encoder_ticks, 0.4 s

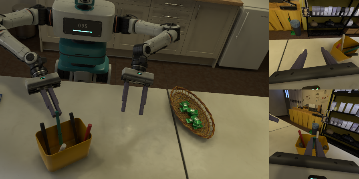R joints 104 33 -106 88 -136 24 -116, 721 -46 1087, 81 48 -34, 51 -86 -1, 11. L joints 114 47 -104 89 -106 52 -125, 698 250 1105, 77 -10 -63, 0 -99 16, 64. Torso joints 331. Camera 1456 103 1855, -76 14 -64, 6 99 15
3229,2421,838,3044,498,2323,729,11,3344,2584,862,3058,841,2643,622,64,331

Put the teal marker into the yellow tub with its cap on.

3164,2421,867,3038,418,2324,759,9,3344,2584,862,3059,840,2643,622,64,331
